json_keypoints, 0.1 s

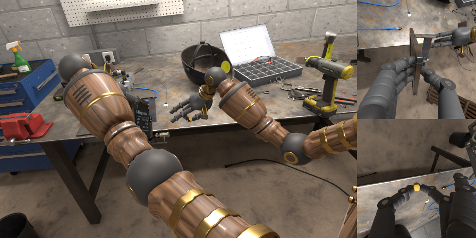R 719 -241 66, 48 9 -87, 51 78 37, 10, tips 0 -14 145, 23 83 143, 0 14 146, -23 83 143. L 770 -3 230, 14 -57 -81, -85 -48 20, 7, tips 0 15 145, 23 -7 146, 0 -10 146, -23 -9 147. Camera 197 307 596, 61 -55 -57, -72 -69 -10
{"right": {"points": [661.2, -251.7, 170.2, 711.3, -252.6, 60.1, 726.9, -228.9, 71.2], "thumb": [0.0, -14.0, 144.6], "index": [23.0, 83.0, 143.2], "middle": [0.0, 14.1, 146.4], "ring": [-23.0, 83.0, 143.2]}, "left": {"points": [753.8, 66.0, 326.3, 758.5, -9.5, 232.2, 781.6, 3.6, 226.8], "thumb": [0.0, 14.7, 144.9], "index": [23.0, -6.9, 146.2], "middle": [0.0, -10.1, 146.4], "ring": [-23.0, -9.2, 146.6]}}

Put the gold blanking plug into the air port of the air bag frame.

{"right": {"points": [628.4, -247.3, 154.0, 706.2, -233.2, 63.1, 710.8, -215.9, 71.9], "thumb": [0.0, 0.5, 137.9], "index": [23.0, 80.7, 144.1], "middle": [0.0, -8.9, 135.5], "ring": [-23.0, 80.7, 144.1]}, "left": {"points": [751.8, 67.0, 329.1, 760.1, -7.6, 235.0, 777.1, 2.1, 231.0], "thumb": [0.0, -9.4, 132.5], "index": [23.0, 9.7, 136.5], "middle": [0.0, 3.9, 140.5], "ring": [-23.0, 0.2, 143.1]}}
